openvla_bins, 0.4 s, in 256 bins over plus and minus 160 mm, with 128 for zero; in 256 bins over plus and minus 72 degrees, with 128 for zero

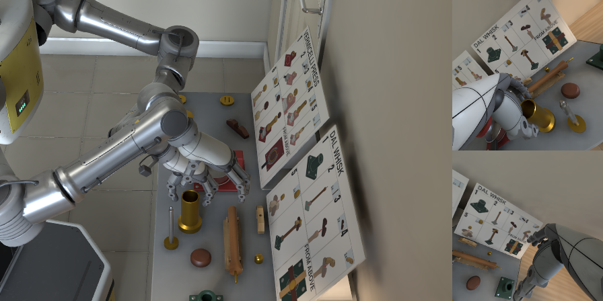R -26 71 1475, -5 73 68, 98 15 -9, 104, tips 9 -10 133, 25 112 135, 7 113 135, -11 113 131. L -90 121 1774, -5 73 68, -100 -4 -3, 59, tips 12 -13 134, 25 -88 135, 7 -89 135, -11 -44 71. Camera 1397, 5 -73 -68

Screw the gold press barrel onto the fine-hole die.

128 128 128 128 128 128 255 128 128 128 128 128 128 128 128 128 128 128 128 128 131 131 128 128 128 144 128 128 128 128 129 128 128 128 128 128 128 128
